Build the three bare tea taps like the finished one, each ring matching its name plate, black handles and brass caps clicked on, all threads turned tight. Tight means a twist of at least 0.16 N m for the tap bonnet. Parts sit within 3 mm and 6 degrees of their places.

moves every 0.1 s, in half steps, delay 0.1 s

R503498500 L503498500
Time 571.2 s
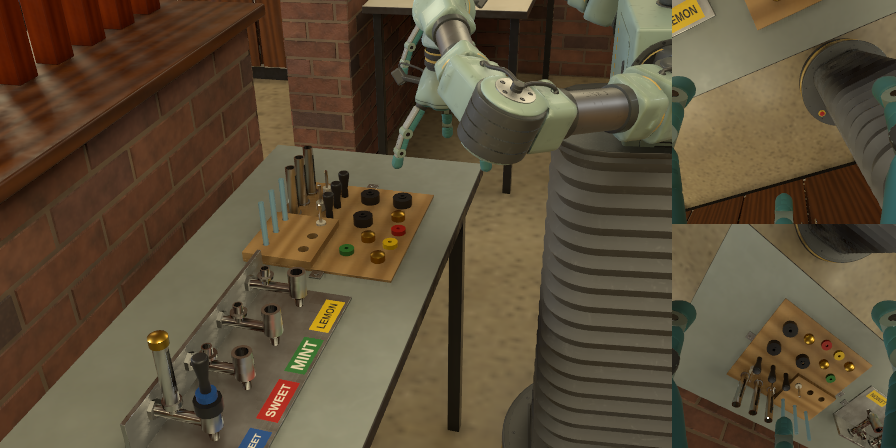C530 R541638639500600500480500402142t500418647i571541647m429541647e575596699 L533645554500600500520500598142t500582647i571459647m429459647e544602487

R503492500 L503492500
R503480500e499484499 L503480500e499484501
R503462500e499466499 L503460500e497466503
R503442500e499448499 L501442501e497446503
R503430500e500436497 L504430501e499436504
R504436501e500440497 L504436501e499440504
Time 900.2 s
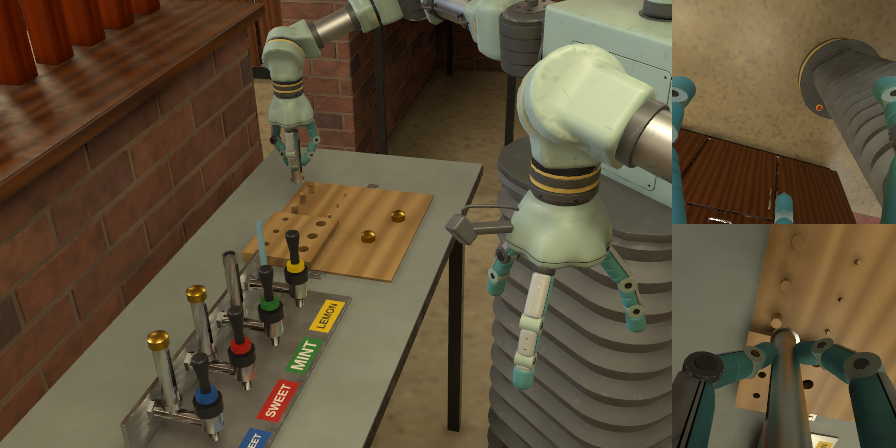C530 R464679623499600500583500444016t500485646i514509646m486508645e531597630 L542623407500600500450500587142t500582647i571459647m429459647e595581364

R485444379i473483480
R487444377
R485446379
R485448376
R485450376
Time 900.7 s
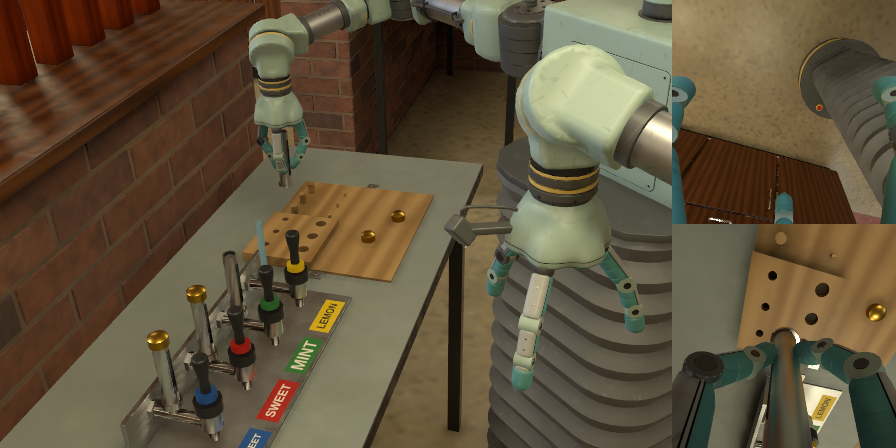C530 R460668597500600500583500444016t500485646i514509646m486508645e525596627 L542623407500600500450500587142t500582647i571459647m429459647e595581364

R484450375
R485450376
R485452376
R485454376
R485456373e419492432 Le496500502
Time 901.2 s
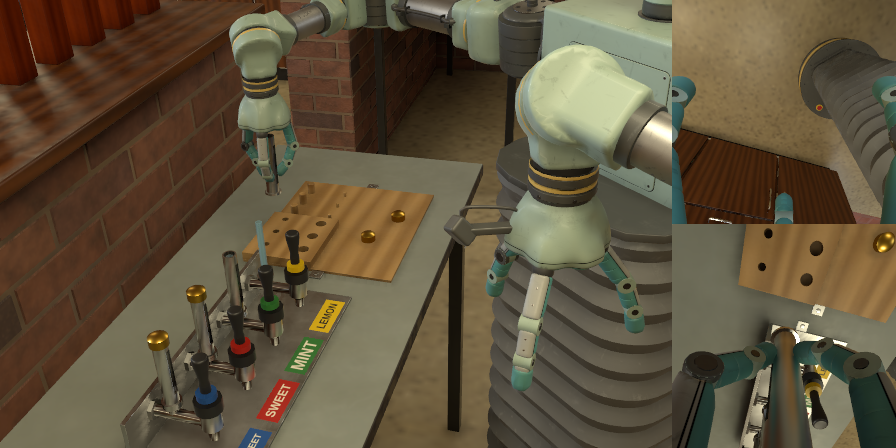C530 R457658570500600500583500444016t500485646i514509646m486508645e511597619 L541623407500600500450500587142t500582647i571459647m429459647e595581364

R485458373
R487462383
R489470398
R492490429t500516492i479487487m519488488
R496508458t500515493i480488488m518489489
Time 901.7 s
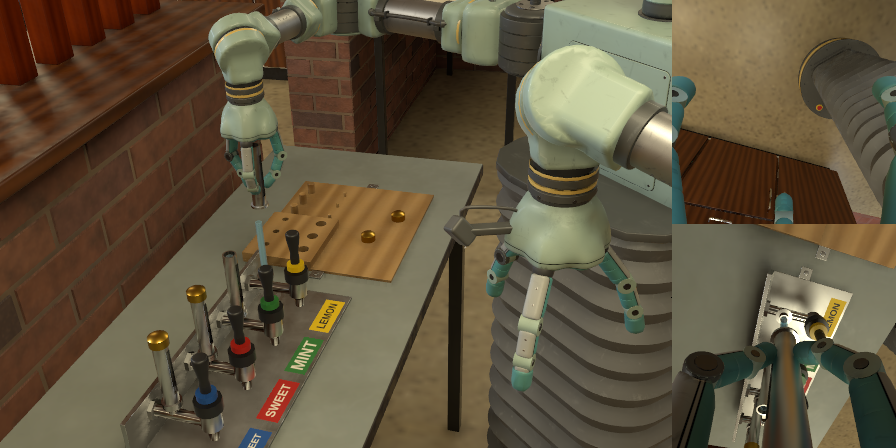C530 R454651546500600500583500444016t500485646i514509646m486508645e496595604 L541623407500600500450500587142t500582647i571459647m429459647e595581364

R501514484
Rt500516492
R503500500
hold
hold
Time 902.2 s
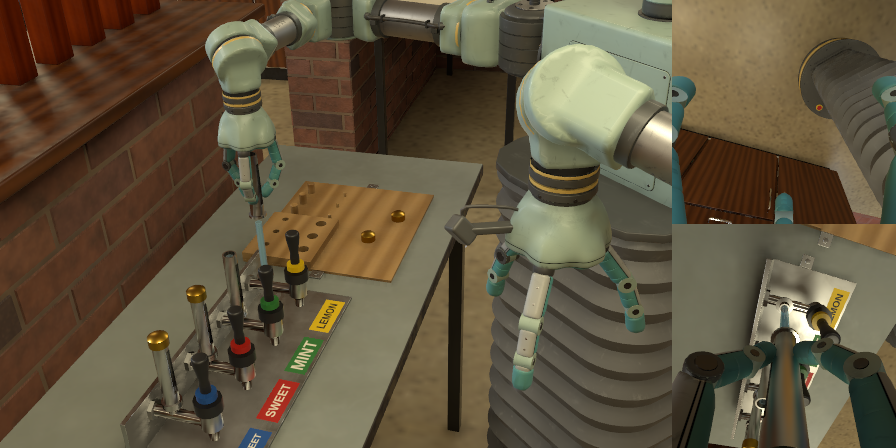C530 R453653542500600500583500444016t500484646i514509646m486508646e493596601 L542623407500600500450500587142t500582647i571459647m429459647e595581364

R503498497503500500500
R503500497504500501500
R503508497
R503516500
R504520501
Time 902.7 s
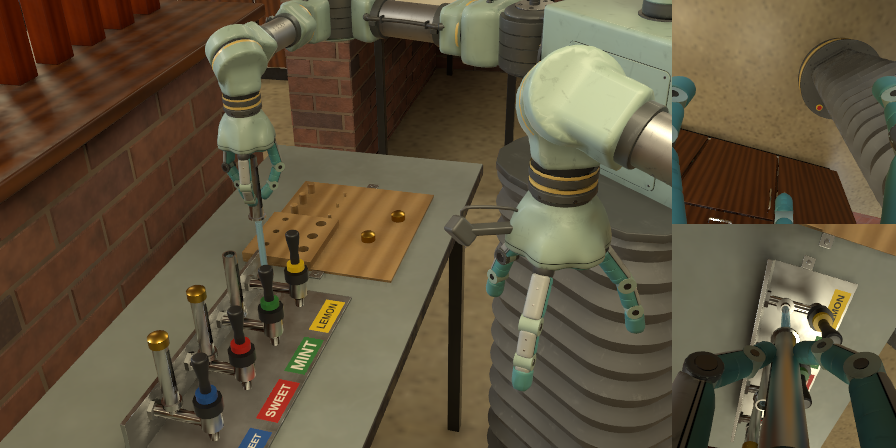C530 R453654542499600502583501444016t500484646i514509646m486508646e493596600 L542623407500600500450500587142t500582647i571459647m429459647e595581364

R504520501
R503534500
R503552500
R503568500
R503574500
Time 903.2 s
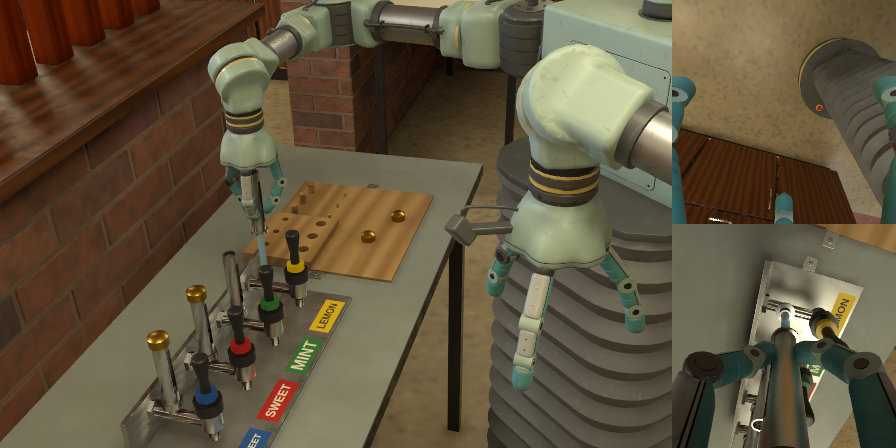C530 R453662542499600502583501444016t500484646i514509646m486508646e493599600 L542623407500600500450500587142t500582647i571459647m429459647e595581364

R503576500i481487487
R503572500
R503552500
R504530498
hold
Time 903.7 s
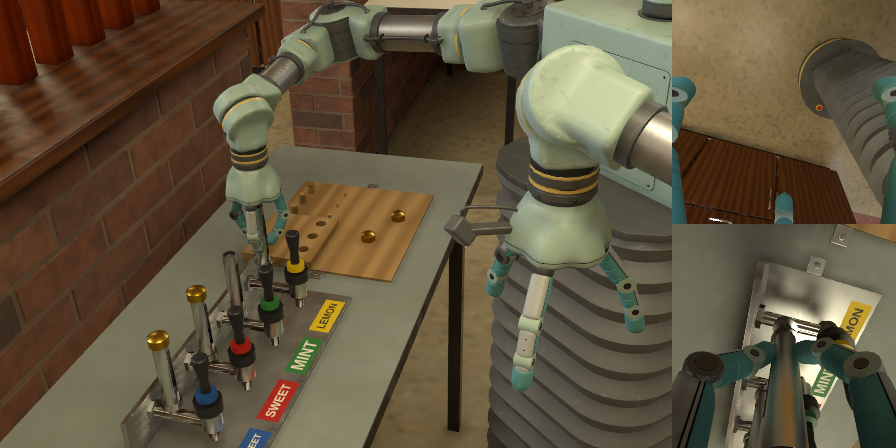C530 R453677542500600502583501444016t500484646i515508646m486508646e492605599 L541623407500600500450500587142t500582647i571459647m429459647e595581364

hold
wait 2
R501498499
R501500499
R501504499501500501500
R503508500
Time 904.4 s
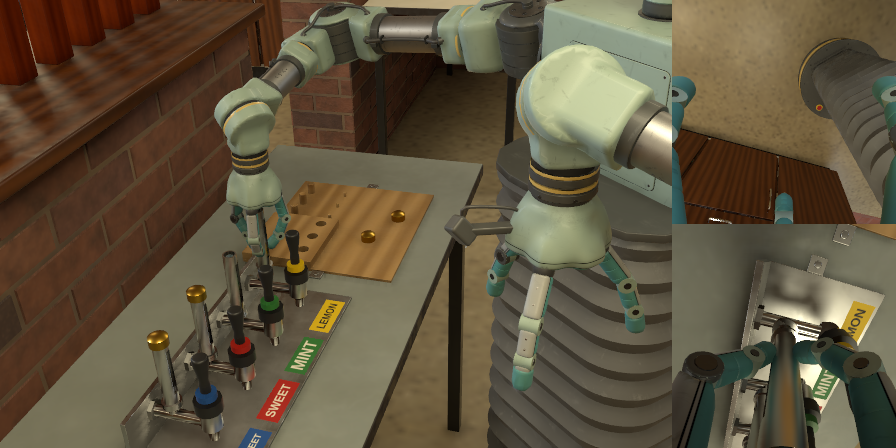C530 R453679542499600502583501444016t500484646i515508646m486508646e492606599 L542623407500600500450500587142t500582647i571459647m429459647e595581364

R501508499
R503504497
R504500498
R507498501
R506498505
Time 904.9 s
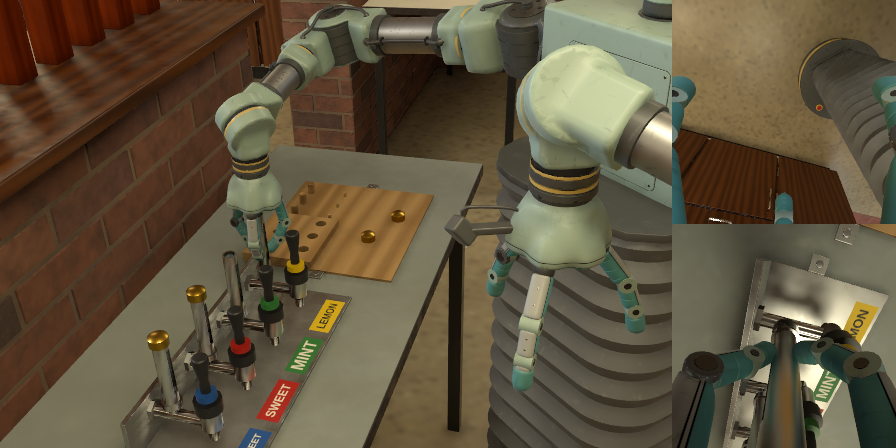C530 R453680541499600502583502444016t500484646i515508646m486508646e492606598 L542623407500600500450500587142t500582647i571459647m429459647e595581364

R502500507t501519490i478487486m520488487
R499500504t501517491i481488488m517489489
R497500500t501519490i478487486m520488487
R500498497t501517491i481488488m517489489
R503502497t501517491
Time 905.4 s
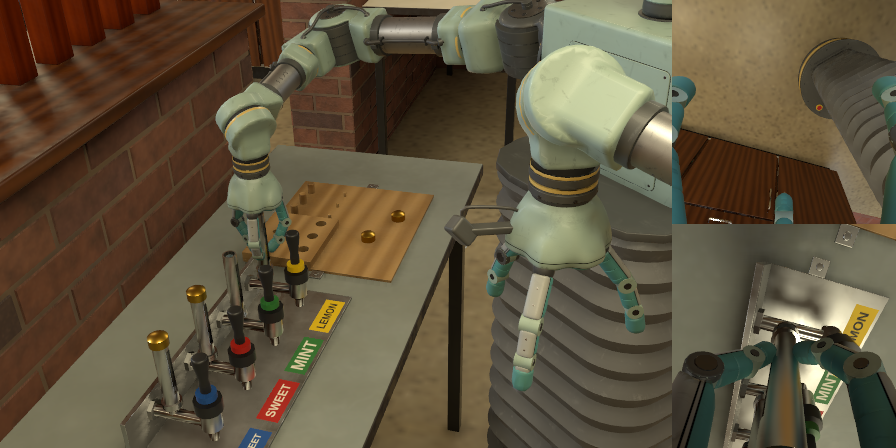C530 R453681542499600502583502444016t500484646i514508646m486508645e492607598 L542623407500600500450500587142t500582647i571459647m429459647e595581364

R506510497t501517491
R504518498
R503516500
hold
R503500500
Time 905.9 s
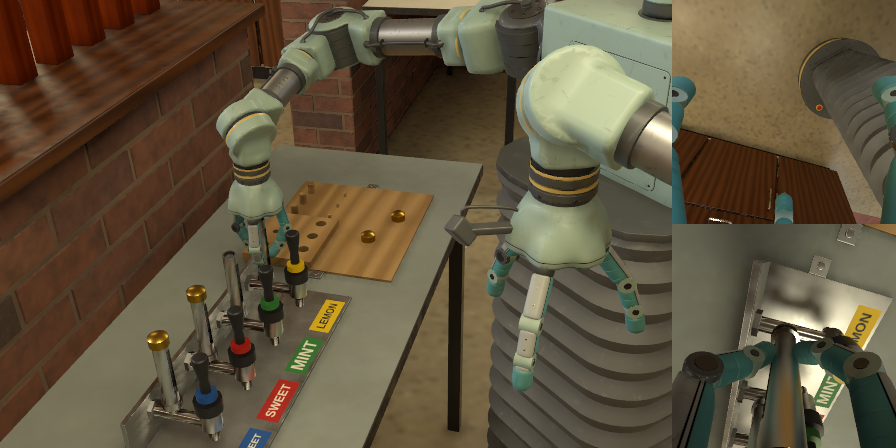C530 R453683542499600502583502444016t500484646i514508646m486508646e492608598 L542623407500600500450500587142t500582647i571459647m429459647e595581364

Rt501519490i478486486m520488487
Rt501521488i476485483m523487485
Rt501517491i480488487m519489488
Rt500506498i493496497m507496497
R503496500t500499500i501500500m499500500
R503494500t500498500i502501500m498501500
R503492500t500497500i503501500m497501500
R503478500t500496500i503502500m497502500
R503462500t500491499i507504500m493504500
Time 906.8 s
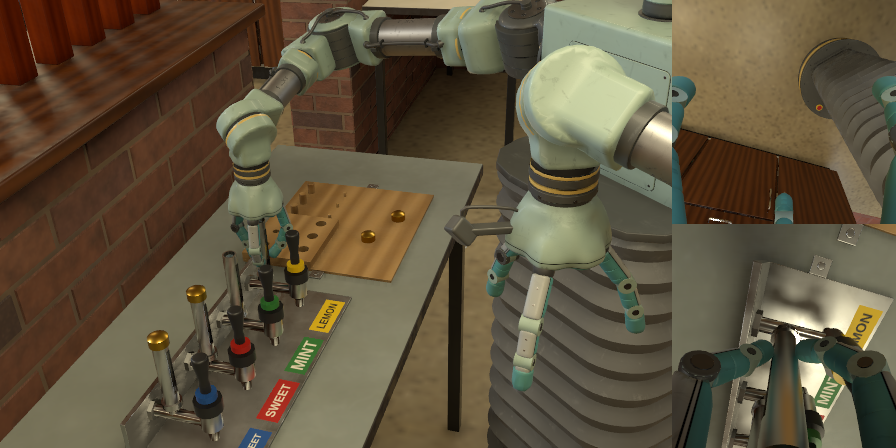C530 R453683542499600502583502444022t500481647i517510646m483509646e492608598 L542623407500600500450500587142t500582647i571459647m429459647e595581364

R503438500t500493499i505503500
R503422500t500495500m496503501
R503414500e499462504
R504416498
R503428500
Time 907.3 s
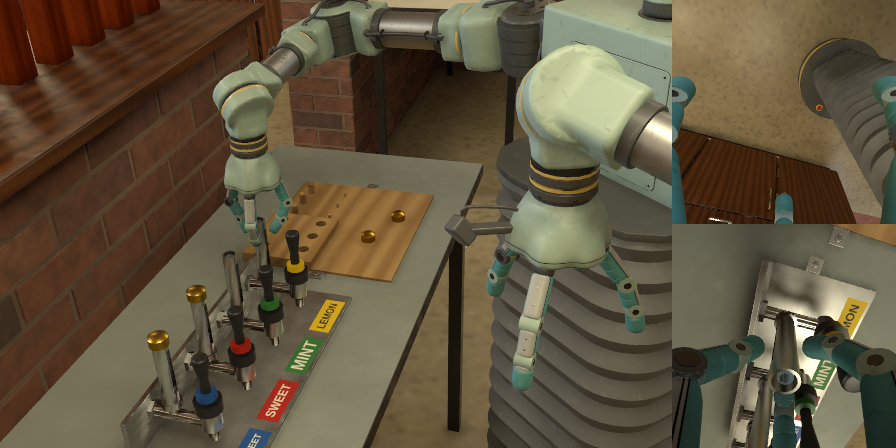C530 R453670542498600502583502444036t500473647i522513646m477513647e493603599 L542623407500600500450500587142t500582647i571459647m429459647e595581364

R503444500
R503464500
hold
hold
hold
